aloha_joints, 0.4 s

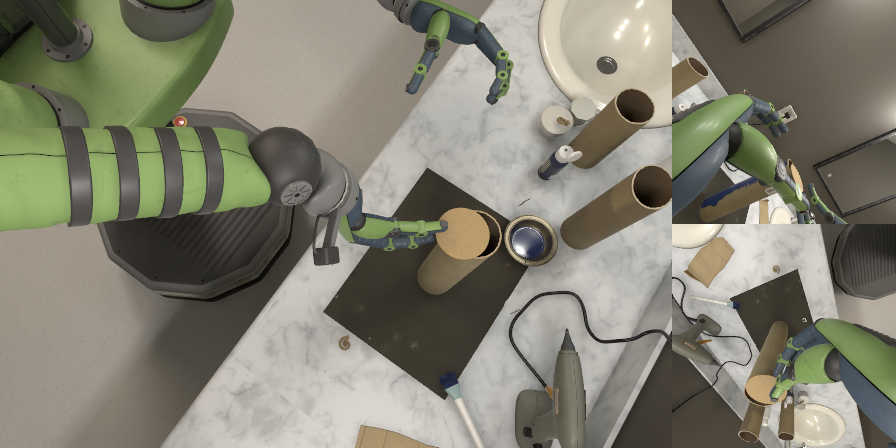R joints -2 33 28 105 124 -30 29, 692 28 327, 76 55 -34, -27 -20 -94, 15, tips 15 26 146, 23 57 144, 7 56 144. L joints -27 36 -52 136 142 89 -72, 610 206 356, 50 -86 9, -86 -50 1, 94, tips 15 14 145, 23 -95 144, 6 -96 144. Torso joints 580. Camera 702 -199 994, -16 23 -96, 82 58 0
[-0.472, 0.624, -0.904, 2.377, 2.474, 1.548, -1.256, 0.80, 0.015, 0.014, 0.145, 0.023, -0.095, 0.144, 0.006, -0.096, 0.144, -0.043, 0.584, 0.496, 1.834, 2.171, -0.526, 0.500, 0.13, 0.015, 0.026, 0.146, 0.023, 0.057, 0.144, 0.007, 0.056, 0.144, 0.580]

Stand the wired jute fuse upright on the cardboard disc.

[-0.472, 0.624, -0.904, 2.377, 2.474, 1.548, -1.256, 0.80, 0.015, 0.015, 0.145, 0.023, -0.095, 0.144, 0.006, -0.095, 0.144, -0.053, 0.616, 0.498, 1.788, 2.172, -0.545, 0.490, 0.13, 0.015, 0.025, 0.147, 0.023, 0.056, 0.144, 0.007, 0.056, 0.144, 0.580]
